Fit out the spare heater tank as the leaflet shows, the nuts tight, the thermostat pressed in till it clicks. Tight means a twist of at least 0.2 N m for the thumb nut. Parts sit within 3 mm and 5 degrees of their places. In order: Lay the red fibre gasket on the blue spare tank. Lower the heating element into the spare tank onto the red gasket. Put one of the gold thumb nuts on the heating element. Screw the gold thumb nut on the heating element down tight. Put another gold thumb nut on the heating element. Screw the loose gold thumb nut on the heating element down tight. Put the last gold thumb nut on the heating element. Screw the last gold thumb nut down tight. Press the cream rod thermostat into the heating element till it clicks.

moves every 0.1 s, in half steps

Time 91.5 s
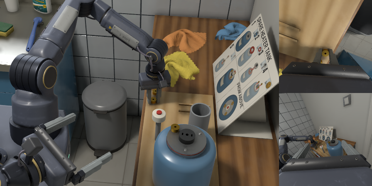C541 R476652387570514570567521429110e364614359 L516751522500600500402500479024e451660551

L499480497
L497476496
L500472487500498500500
L504466473500496500500
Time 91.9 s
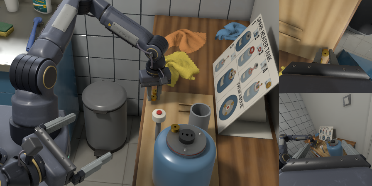C541 R476652387570514570567521429110e364614359 L516746521500600500402500479024e451657550

L510452453500494500500
L510440436500490500500e523472480
L511432423500490500500e528470476
L512428417500490500500e533466469
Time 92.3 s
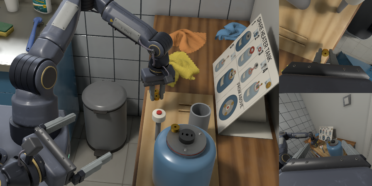C541 R476652387570514570567521429110e364614359 L519735509500600500404500473024e455651546

L516424414500490500500e537464465
L515426416500488500500e538466463
L514426413500488500500e540468460
L515430411500488500500
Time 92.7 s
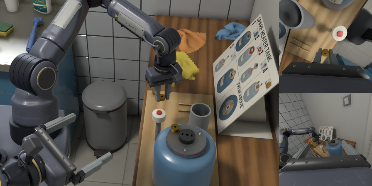C541 R476652387570514570567521429110e364614359 L522719491500600500406500465024e463644539

L514432409500488500500
L514438409500488500500
L516440405500488500500
L516442405500488500500
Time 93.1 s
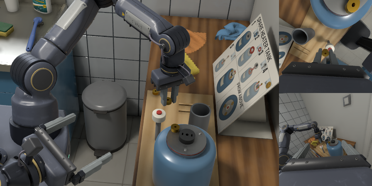C541 R476652387570514570567521429110e364614359 L526706471500600501410500457024e472638527

L515444402500488500500
L516450401498488499500e551496434
L518462402498488499500e553504430
L518474397500488500500
